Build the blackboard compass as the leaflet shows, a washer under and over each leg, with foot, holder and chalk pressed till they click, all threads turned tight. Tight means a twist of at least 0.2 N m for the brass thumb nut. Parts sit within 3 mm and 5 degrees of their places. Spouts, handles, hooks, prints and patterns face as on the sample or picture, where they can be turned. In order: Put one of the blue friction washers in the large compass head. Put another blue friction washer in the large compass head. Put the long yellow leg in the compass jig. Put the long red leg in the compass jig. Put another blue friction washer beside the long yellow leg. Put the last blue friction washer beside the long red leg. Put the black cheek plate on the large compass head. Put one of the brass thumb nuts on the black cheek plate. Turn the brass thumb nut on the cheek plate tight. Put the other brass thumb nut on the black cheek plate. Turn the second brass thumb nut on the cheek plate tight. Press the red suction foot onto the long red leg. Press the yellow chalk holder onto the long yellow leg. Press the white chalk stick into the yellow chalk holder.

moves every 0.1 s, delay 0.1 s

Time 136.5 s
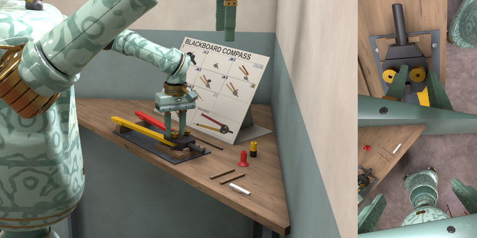C519 R525552544500600501507501400110e491514482 L499645630500600500410500455032e445579677

L499499500500440500500
L499500500500440500500
L500499500500441500500
L500499500500441500500
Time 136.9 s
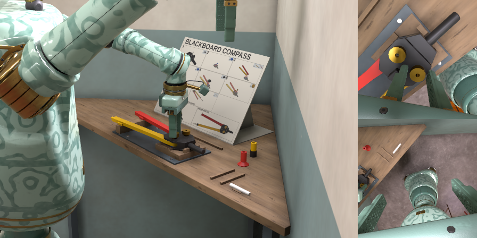C519 R525552544500600501507501400110e491514482 L499645630500600500479500402032e445577678

L500499500500440499500
L499500499500440499500
L499500499500440500500
L500499500500440500500
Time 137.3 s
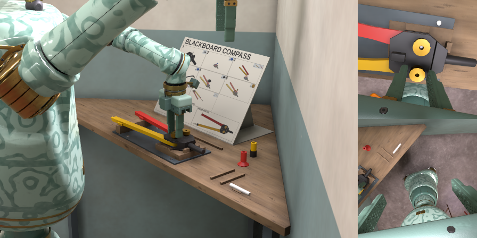C519 R525552544500600501507501400110e491514482 L499645630500600500563500423032e445575678

L500499500500440500500
L499500500500445500500
L499500500500465499500
hold
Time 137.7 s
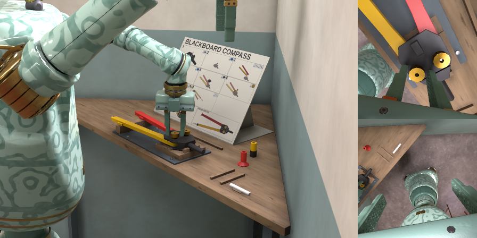C519 R525552544500600501507501400110e491514482 L499645630500600500600500494032e446574677

L500499500500498500500
hold
hold
L499500499500525500486
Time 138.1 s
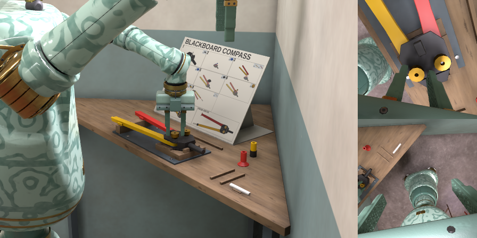C519 R525552544500600501507501400110e491514482 L499645630500600500600500499032e446574678

L499500499500550500500
L499499500500559500500e500501500
L499499500500560501500
L499500500500560501500
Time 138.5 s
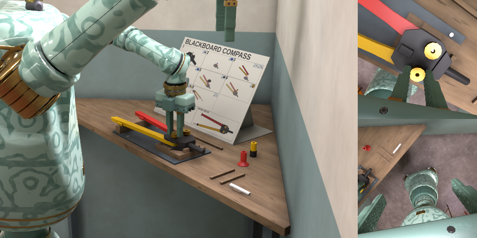C519 R525552544500600501507501400110e491514482 L499645630500600500576500435023e446574678

L500500500500560500500
L500500500500560500500
L500500500500560500500
L500500500500560501500
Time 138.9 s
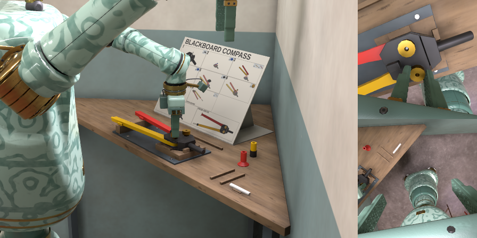C519 R525552544500600501507501400110e491514482 L499645630500600500496500400023e445576678

L499500500500560501500
L499500500500560500500
L499500500500560500500
L499500500500560501500
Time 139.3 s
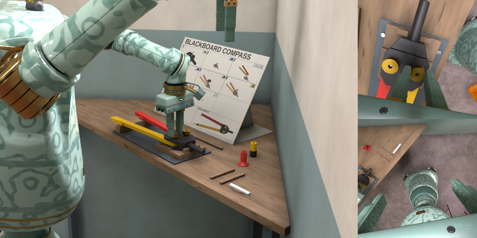C519 R525552544500600501507501400110e491514482 L499645630500600500420500441023e445578678

L500500500500560501500
L500500500500560501500
L499500500500560500500
L499500500500560500500
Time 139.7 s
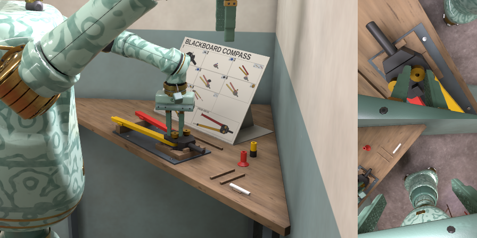C519 R525552544500600501507501400110e491514482 L499645630500600500407500537023e444581677

L499500500500560501500
L500500499500560501500
L500500499500560501500
L500500500500560501500e500501500
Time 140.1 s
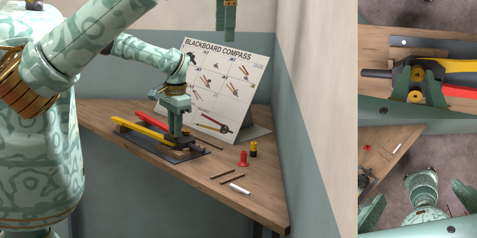C519 R525552544500600501507501400110e491514482 L499645630500600500460500592023e443583677

L499500500500560501500
L499500500500560500500
L499500500499560500500
L499500500499559501500
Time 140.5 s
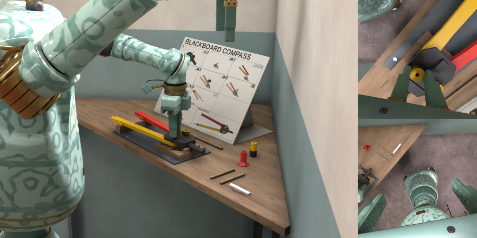C519 R525552544500600501507501400110e491514482 L499645630500600500547500588023e443584677

L499500500500555501500
L500500500500535501500
L500500500500513500500
hold
